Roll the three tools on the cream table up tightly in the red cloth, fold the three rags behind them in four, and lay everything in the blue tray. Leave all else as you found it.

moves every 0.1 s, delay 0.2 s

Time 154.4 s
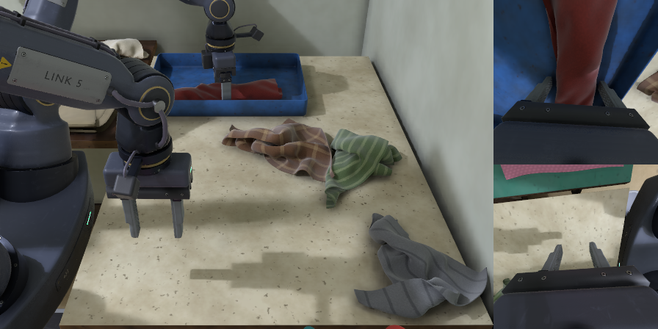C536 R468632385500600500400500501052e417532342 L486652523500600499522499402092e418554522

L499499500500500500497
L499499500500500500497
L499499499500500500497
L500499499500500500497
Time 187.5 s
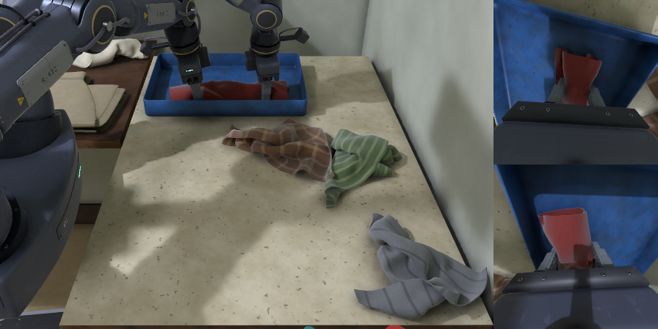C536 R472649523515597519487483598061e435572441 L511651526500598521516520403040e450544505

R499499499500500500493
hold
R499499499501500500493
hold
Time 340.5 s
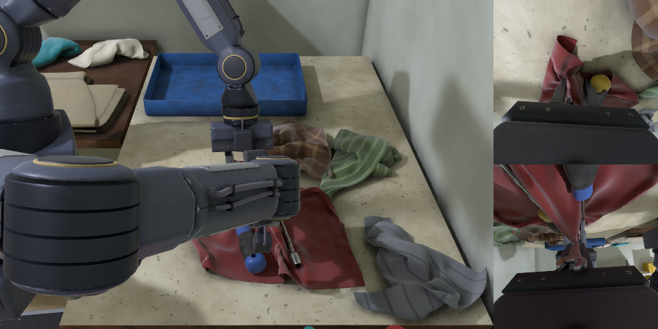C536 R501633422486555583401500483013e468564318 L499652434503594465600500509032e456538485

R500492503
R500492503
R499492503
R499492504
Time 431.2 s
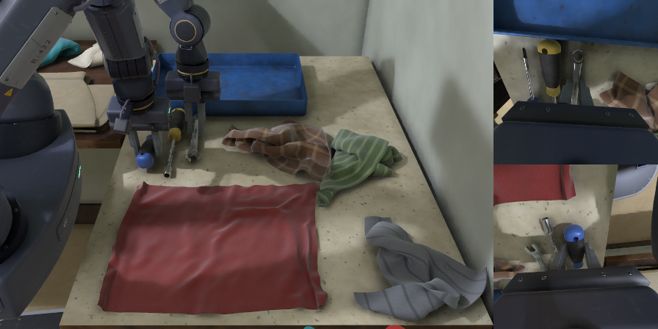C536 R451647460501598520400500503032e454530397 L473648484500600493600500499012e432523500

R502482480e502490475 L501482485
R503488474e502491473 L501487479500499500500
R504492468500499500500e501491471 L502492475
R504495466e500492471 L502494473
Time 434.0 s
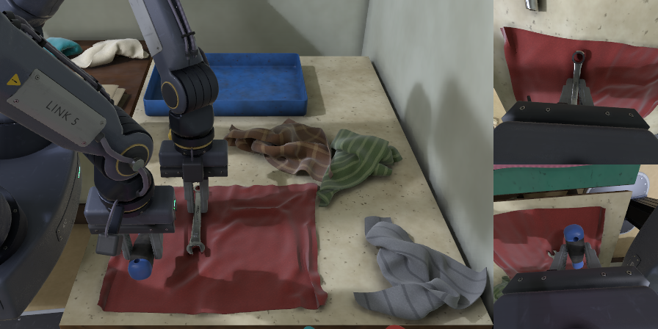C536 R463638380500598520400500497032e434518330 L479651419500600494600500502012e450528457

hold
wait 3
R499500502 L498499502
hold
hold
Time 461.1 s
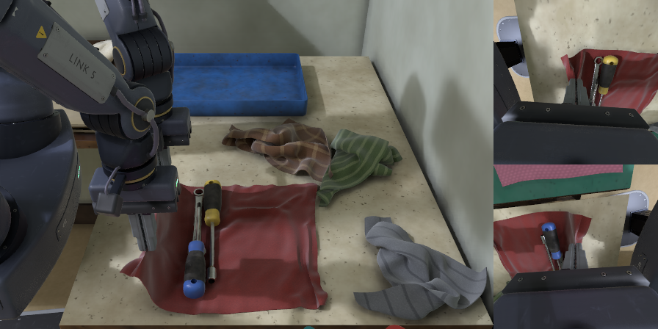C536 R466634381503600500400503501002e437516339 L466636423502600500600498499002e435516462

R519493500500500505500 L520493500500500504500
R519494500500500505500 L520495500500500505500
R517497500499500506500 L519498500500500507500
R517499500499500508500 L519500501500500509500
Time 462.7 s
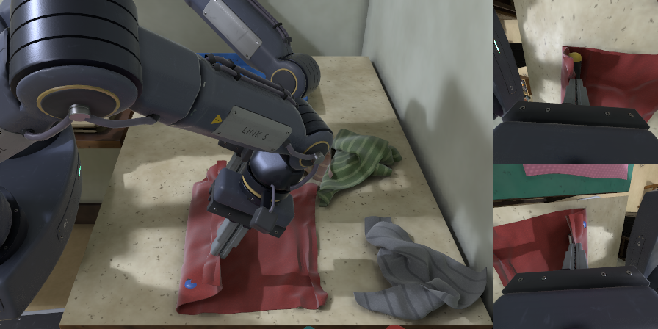C536 R491640381449586501414449500002e469543341 L492642423449586501586551499002e465549460

R501514500499500509500 L500511500500500509500
R499515501500500508500 L499513501500500508500
R498515501500500506500 L498514501500500507500
R497514500500500505500 L497512500500500505500
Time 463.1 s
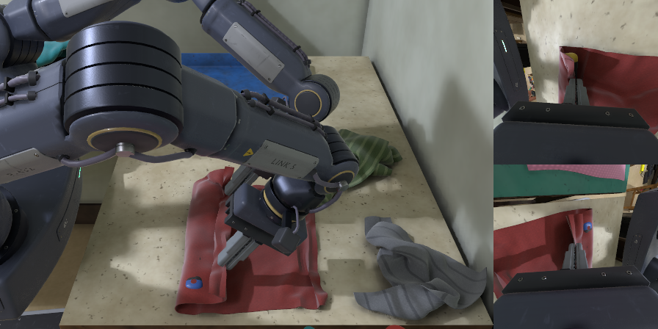C536 R492646381440580500420440501002e476553343 L493646423440580501580560500002e470560458

R497511500 L496510500500500503500
R497507500500500501500 L497506501
R498503501 L498504501
hold
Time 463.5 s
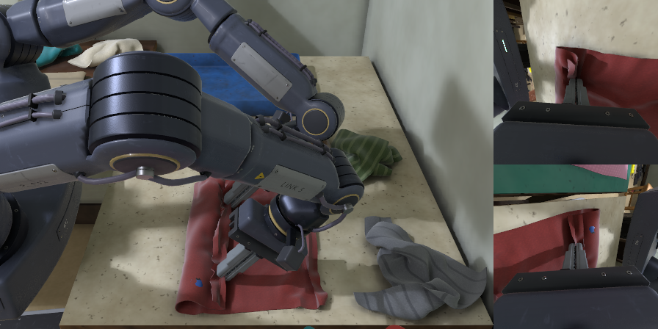C536 R491651381436577500423436501002e478557344 L492650423436577501577564500002e471565457

hold
hold
R499499500500500501500
R499499500500500501514 L499499500500500500514
R499500501500500500511 L499499500500500500511
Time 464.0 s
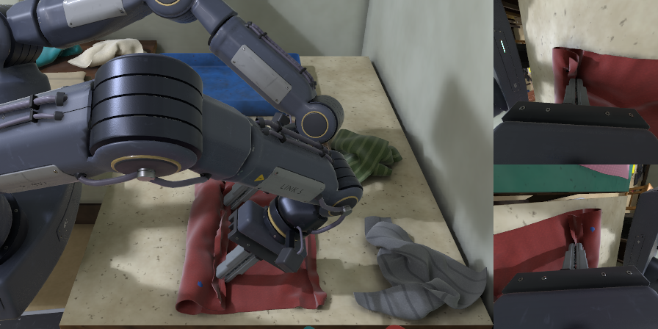C536 R491651381436577500423436501002e478558344 L492651423436577501577564500002e472565457

hold
hold
R499502500 L499500501
hold
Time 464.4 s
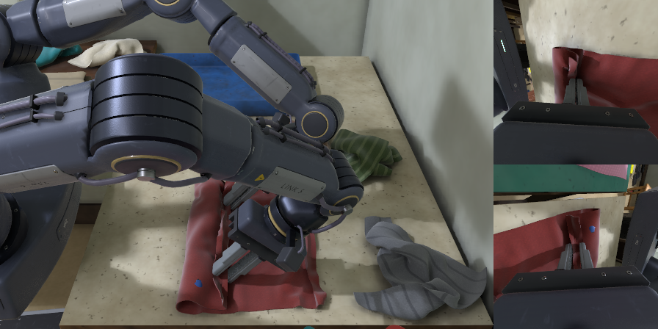C536 R491650381436577500423436500012e478558344 L492650423436577501577564500013e472565457

hold
hold
R499501500 L500500501
R500499500 L501498501
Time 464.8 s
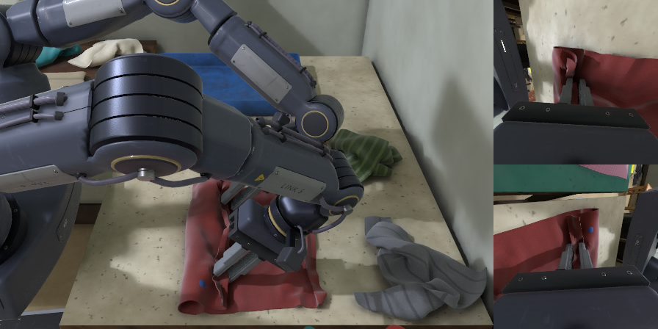C536 R491650381436577500423436500012e478558344 L492650423436577501577564500013e472565457

R502497500 L502496501
R506492500 L505492500
R509488500 L509488500
R512486500500500498500 L511486500499500499500
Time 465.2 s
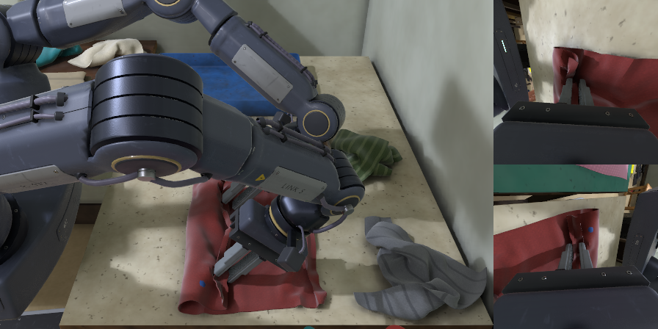C536 R492650381436577500423436500013e478558344 L493650423436577501577564500013e472565457

R513486501500500496500 L513486501499500497500
R515487501500500493500 L515488501500500493500
R515490501500500491500 L516490500500500490500
R517492500500500488500 L517491500500500488500
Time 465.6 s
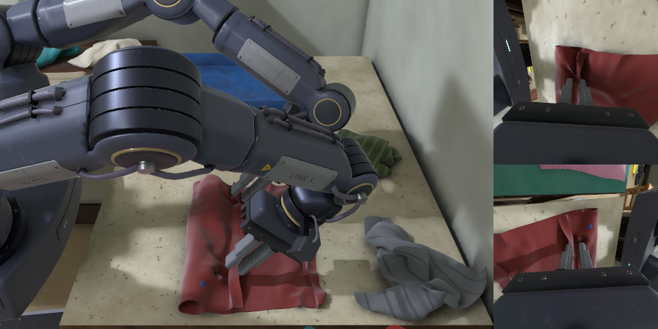C536 R497644381439579501421439500013e477555345 L498644423438578500578562499013e471564456

R517492501500500487500 L517492501500500486500
R517492501500500486500 L518493501500500486500
R517493501500500486500 L517493501500500486500
R518494500500500486500 L518494500500500486500
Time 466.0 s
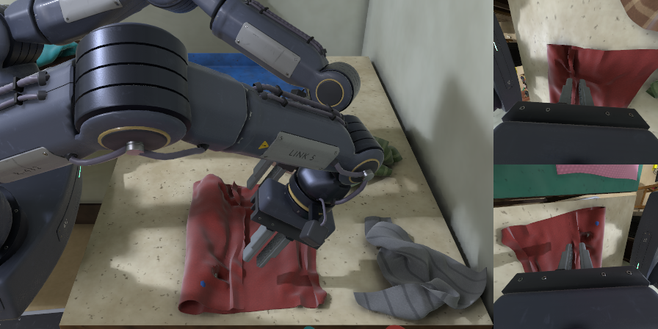C536 R504641381452588501412452500013e474549345 L506641423453588500588547499013e469558456

R518495500500500486500 L518495500500500486500
R519499500500500486500e495494496 L519499500500500486500
R519501500500500485500 L520502501499500485500
R519504500500500485500 L520504501499500485500
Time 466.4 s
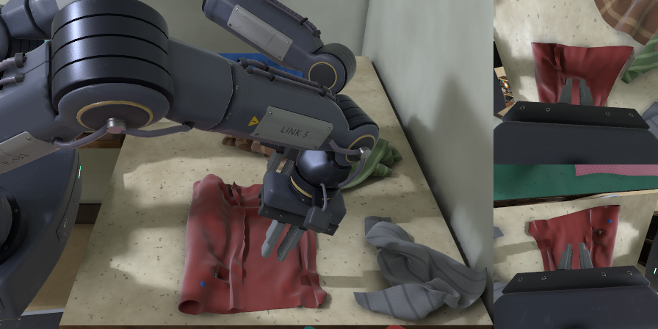C536 R512639381471596500404471501013e471544344 L514639423470595500595530499013e467552457

R518504501500500486500 L519504501500500486500
R517505501500500488500 L518504500500499487500
R514504500500500490500 L515503500500499489500
R510502500500500492500 L510502501500500492500
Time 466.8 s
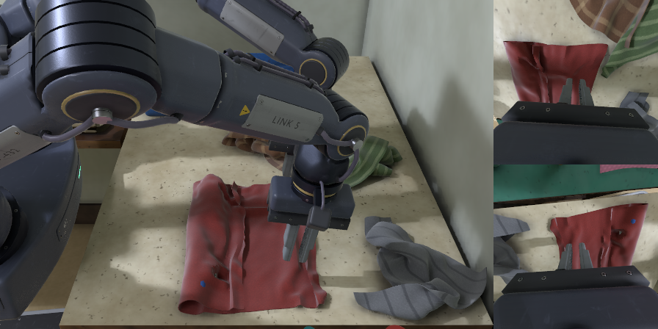C536 R520641381490600500400490501013e470542343 L522641423490599500599510499013e465549457

R505500501500501495500 L505501501
L501500501500500498500
L500500500
R499499500
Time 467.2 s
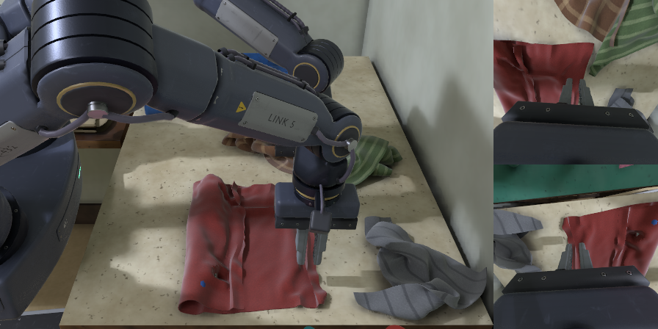C536 R524642381499600500400499501013e469542344 L526642423499600500600501499013e465548457

hold
R499500500500500500513 L499500501500500500513
R499501501 L499501501
R499503501 L499503501
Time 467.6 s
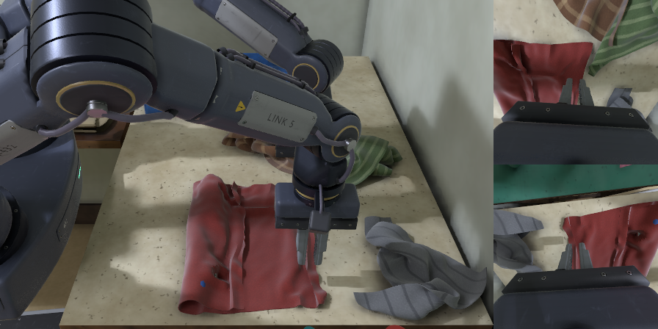C536 R524642381499600500400499501013e469542343 L526642423500600500600500500013e465548457

R499506501 L498506501
R499509501500499499500 L498509501
R499511501 L498511501
R499512501 L499512500
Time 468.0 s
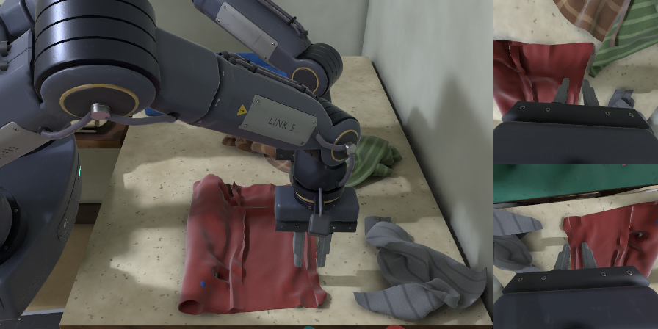C536 R524646381500600500400500500026e470543344 L526646423500600500600500500026e465549457

R499511501 L499512500
R499510500 L499511500
R499509501 L499509501
R499508500 L499507501
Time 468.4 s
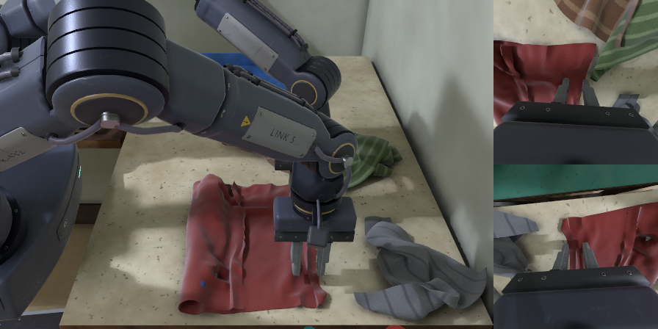C536 R524650381500600500400500500026e472545344 L526650423500600500600500500026e467552456

R499505501 L499505501
R499502500
hold
hold
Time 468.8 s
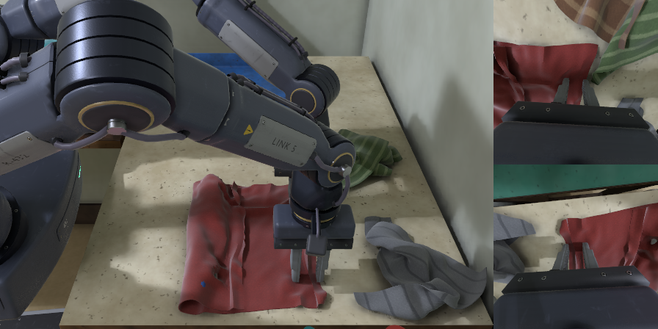C536 R524653381500600500400500500026e473547345 L526653423500600500600500500026e467553456

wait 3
R499499501
hold
hold
L499500500
R499500501 L499501500
R499502501 L499502501
R499502501 L499502501
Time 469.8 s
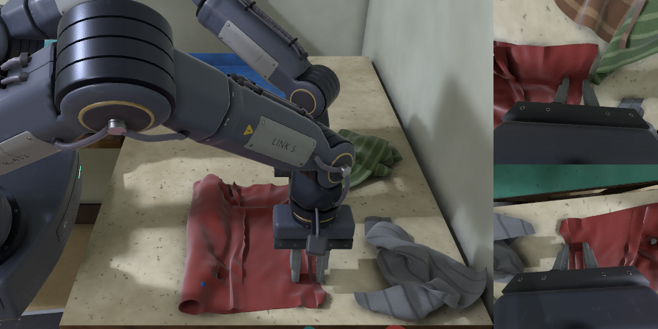C536 R524653381500600500400500500026e473547345 L526653423500600500600500500026e467554456

R499502500 L499503501
R499503500
hold
hold
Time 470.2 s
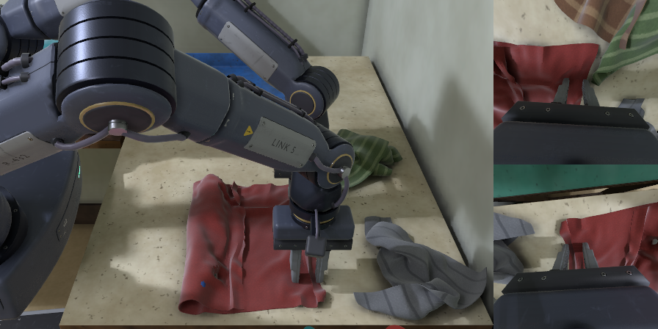C536 R524653381500600500400500500026e473547345 L526653423500600500600500500026e467554456

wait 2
R498502500499500500493 L498503501500500500493
R496502500 L495502501
R494502500 L493502501
R491502500500500501504 L491502500500501501504
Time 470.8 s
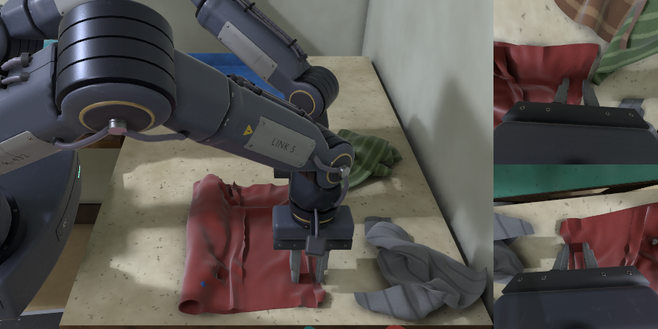C536 R524653381501600500400501500026e473547345 L526653423501600500600499500026e467553456

R491502500 L492502500
R494502500500500500493 L494502500500500500493
L496503501
hold
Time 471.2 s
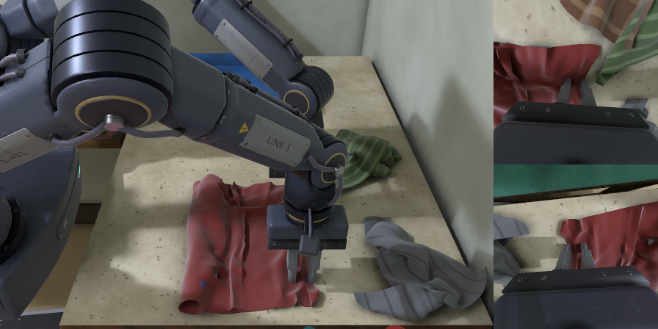C536 R522653382501600500400501500020e472545345 L524653423500600500600500499020e466552457

R498503500500500501504 L498502501500500501500
R498503500500500501495
R498502500 L498502501500500501496
hold
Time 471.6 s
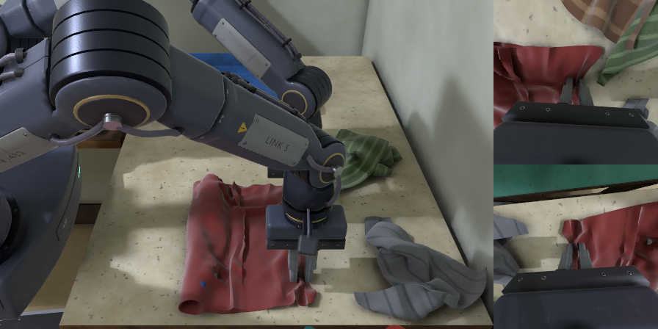C536 R522653382500600500400500500012e472546345 L523653423500600500600500499012e466552457

R498502500500500500497 L498503500500500500497
hold
hold
hold
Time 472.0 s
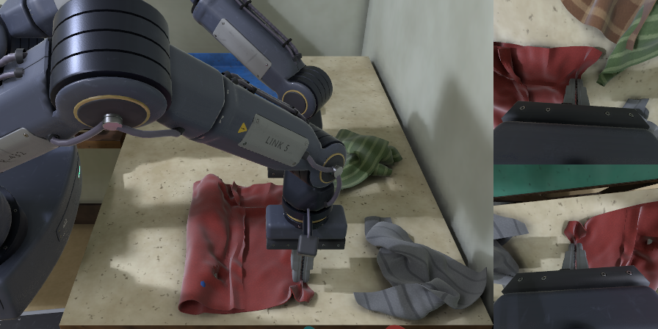C536 R522653382500600500400500500002e472545345 L523653423500600500600500499002e466552457

R498502500499500500497 L498502501500500501497
hold
hold
R498500500500500501504 L498500500500500500504
R498498500 L497498500
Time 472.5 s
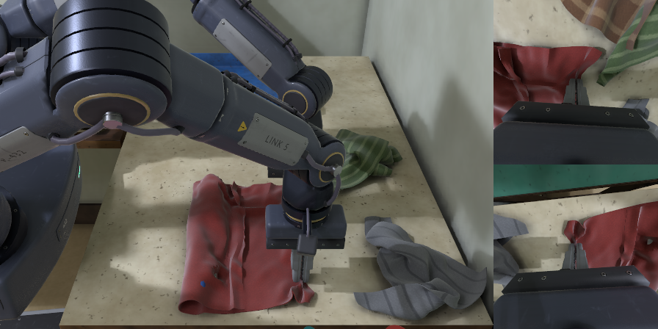C536 R522653382501600500400501500002e472545345 L523653423500600500600500499002e466552457

R497492500 L496492500
R496486500 L495486501
R495481500 L494480500
R494480500 L494478500
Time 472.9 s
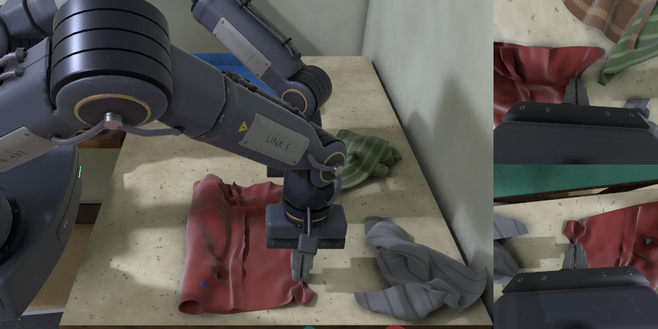C536 R521651382500600500400500500002e471544345 L523651423500600500600500499002e465549457

R494479500 L493479500
R493480501 L492480501
R492481501 L490481501
R490482500 L489481500
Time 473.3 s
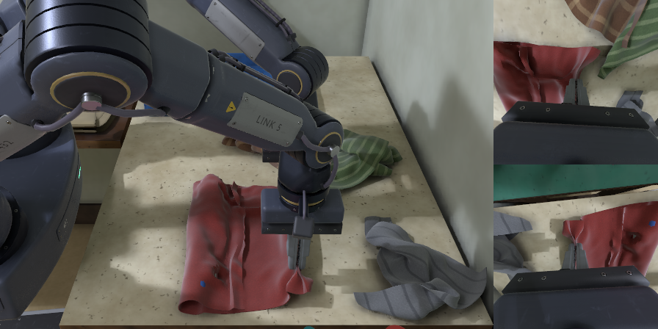C536 R519643381500600500400500500002e467538343 L520643423500600500600500499002e462543459

R488482500 L488482500
R488483500 L487483500
R488483501 L487484501
R487484501 L487484501
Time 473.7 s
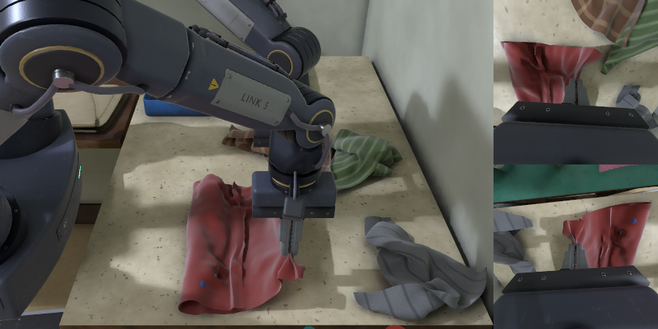C536 R515636381500600500400500500002e462533342 L516636423500600500600500499002e458537460

R486484501 L486484500
R485485500 L484485500
R482487500 L482486500
R479489500500500499500 L479488501501499499500
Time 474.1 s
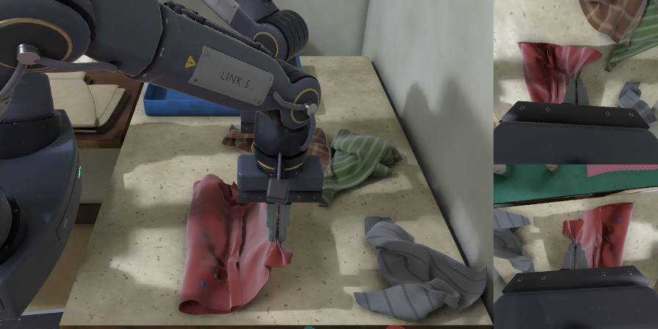C536 R510630382500600500400500500002e457528341 L511629423500600500600500499002e453531462

R477490500 L477490501
R475491500500500498500 L475491501500500498500
R475491501 L474492500
R474491501500500498500 L474492500500500498500
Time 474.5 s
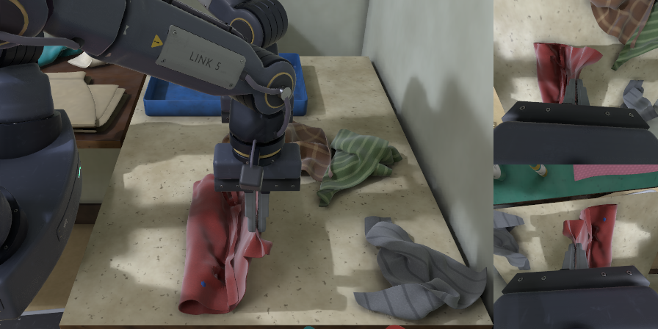C536 R502625381501600500400501501002e449523340 L503625423501600501600499500002e447525464

R475492501500500498500 L476493500500500498500
R476495500500500498500 L476494501500500498500
R476498500500500498500 L477497501500500498500
R477501500500500498500 L478501500500500497500
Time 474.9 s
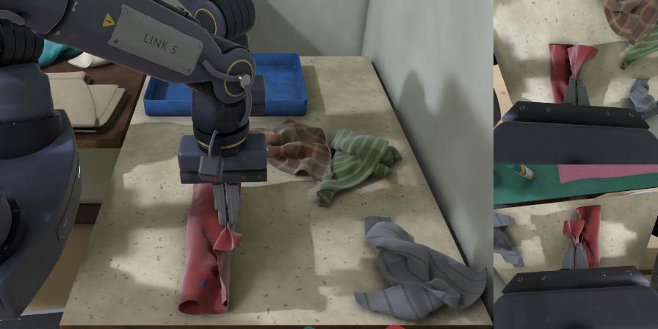C536 R492622382504600500400504500002e441518339 L492622423504600500600496499002e439519466

R477503500500500497500 L479504500500500497500
R477505500500500497500 L480505500500500497500
R477506501500500496500 L480505501500500497500
R477506501500500496500 L479506501500500496500
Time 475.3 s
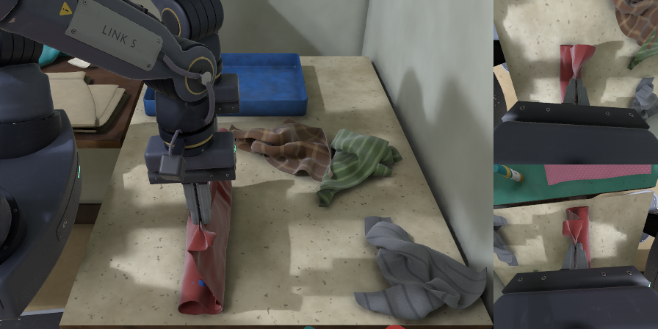C536 R482623382508600500400508501002e434515339 L484623423508600500600492499002e434516466

R478506501500500496500 L479507501500500496500
R479508500500500497500 L481508500500500496500
R482511500500500496500 L483511500500500496500
R483514500500500496500 L483514500500500496500
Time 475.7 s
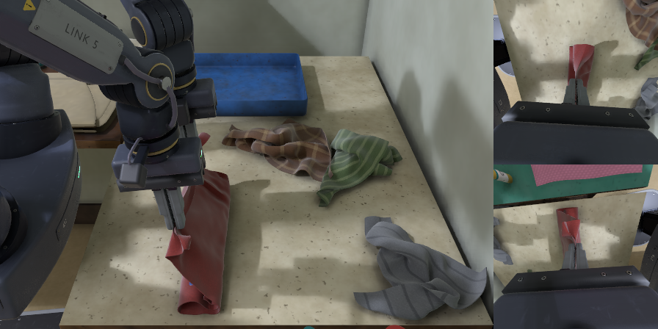C536 R474626382514599500401514500002e430513339 L476625423513599500599487499002e429513465

R485515501500500496500 L484516500500500495500
R485516500500500495500 L485518501500500495500
R486517500500500495500 L486520501500500495500
R488518500500500495500 L488520500500500495500
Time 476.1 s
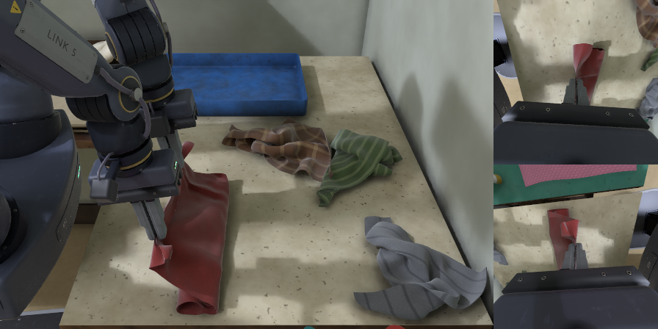C536 R467632382519598500402519501002e432513342 L469632423520598500598480500002e427512459

R490520500500500496500e523507512 L490520500500500496500
R492521500500500496500 L493520500500500496500
R495521501500500497500 L495521501500500497500
R497521501500500497500 L496522500500500497500
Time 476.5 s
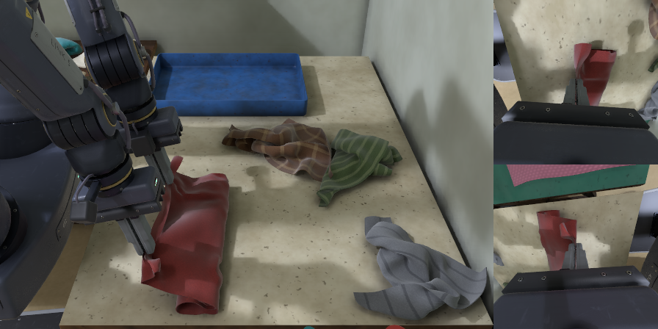C536 R463640382525597500403525500002e440515347 L465640423525597500597475500002e426514447

R499519501 L498519501500500498500
R500516501501500498500 L499515500500501498500
R500511501 L500511501
R500506500 L500507500
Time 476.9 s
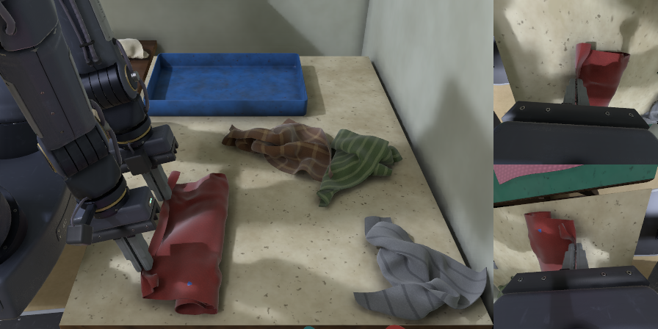C536 R462649382528596500404528500002e453522350 L464649424529596500596471500002e424519431

R500502500
hold
hold
hold
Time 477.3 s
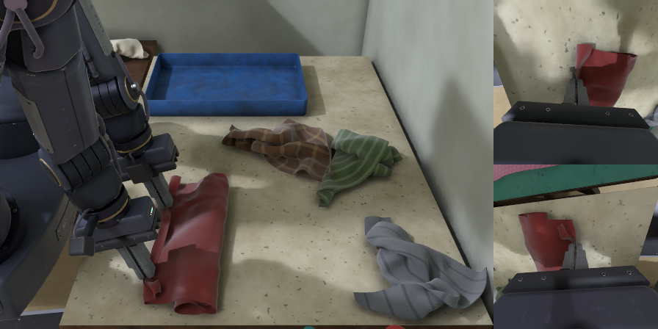C536 R462651382529596500404529501002e455524350 L464651423529596500596471499002e424520427

hold
hold
hold
hold
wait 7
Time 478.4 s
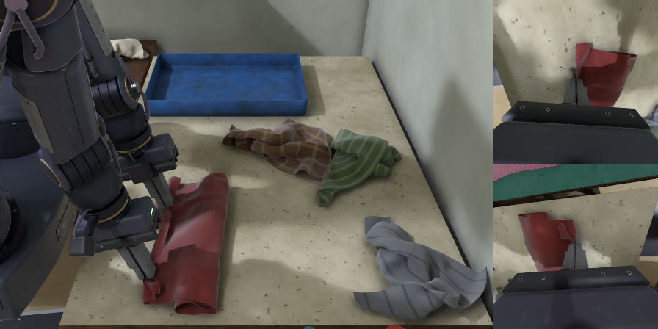C536 R462651382529596500404529500002e455524350 L464651423529596500596471499002e424520427

hold
hold
hold
hold
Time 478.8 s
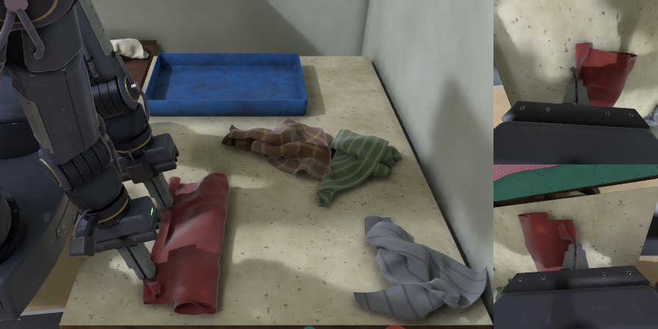C536 R462651382529596500404529500002e455524350 L464651423529596500596471499002e424520427

hold
hold
hold
R497500501499500501500 L497499501
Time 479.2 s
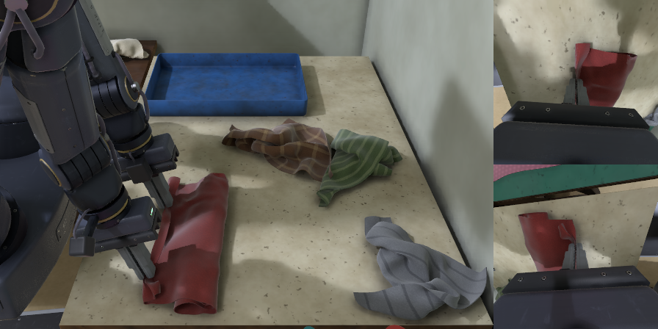C536 R462651382529596500404529500002e455524350 L464651423529596500596471499002e424520427

R495500501499501503500 L495499501500499501500
R494499501500501504500 L494499501500499502500
R494499501500500504500 L494499501500500503500
R493500501500500504500 L494500501
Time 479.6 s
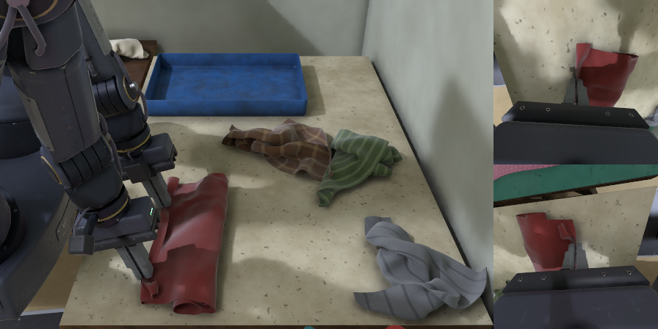C536 R461651382525597500403525501002e454524350 L463651424528596500596472500002e424520429

R494500501500500504500 L494500501499500502500
R496499500
hold
hold
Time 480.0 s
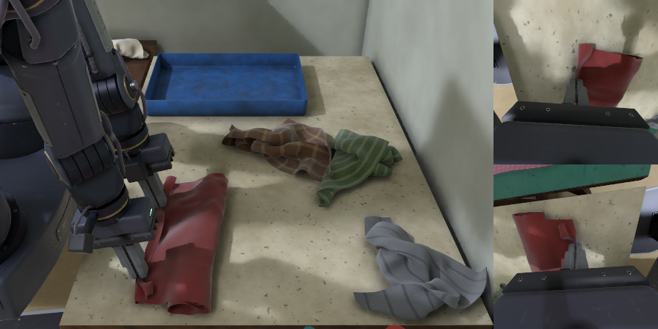C536 R459651382521598500402521501002e453523351 L461651424525597499597475500002e426519432

L499499500
hold
hold
hold
hold
